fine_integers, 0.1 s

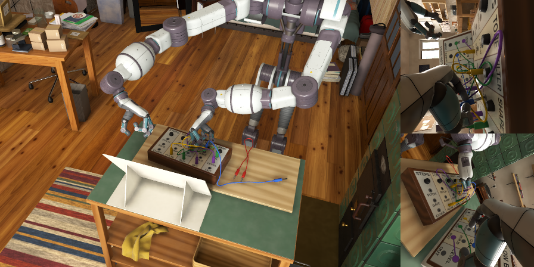R 880 -453 1006, 48 14 -87, -27 96 0, 35, tips 23 20 140, 23 96 142, 9 54 93. L 738 -172 926, 55 66 -51, -81 58 -12, 0, tips 24 -43 134, 27 -69 136, 9 -56 78. Base. Camera 1869 211 2044, -71 -26 -66, -38 92 4
87979,-45305,100558,-3604,25956,1015,3490,2328,1998,14000,2302,9634,14155,894,5423,9329,73786,-17221,92589,-10468,18658,4352,0,2366,-4319,13357,2707,-6927,13646,896,-5564,7776,0,0,0

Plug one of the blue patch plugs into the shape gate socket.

87990,-45282,100529,-3604,25954,1015,3531,2328,1993,13995,2304,9677,14143,895,5424,9339,73786,-17222,92589,-10462,18667,4354,0,2566,-5619,12757,3007,-5627,12946,893,-5543,7791,-8,-7,2
